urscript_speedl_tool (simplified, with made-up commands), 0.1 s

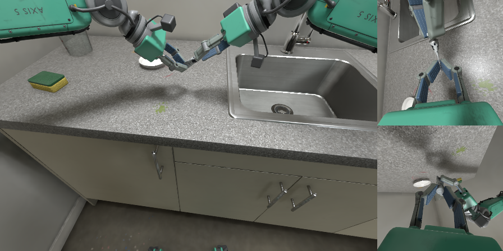R 35 202 437, -72 65 24, -60 -41 -69, 16. L -17 241 452, 69 70 20, -4 31 -95, 2. Base. Camera 488, 0 74 68, 100 0 0

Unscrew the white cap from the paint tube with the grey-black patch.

right: speedl(in_tool([0.000, 0.000, 0.000, -0.02, -0.02, -0.04]), a=5)
right: rq_move(187)
left: speedl(in_tool([0.000, 0.000, 0.000, 0.00, 0.00, 0.00]), a=5)
left: rq_move(255)
set_base([0.000, 0.000, 0.00])
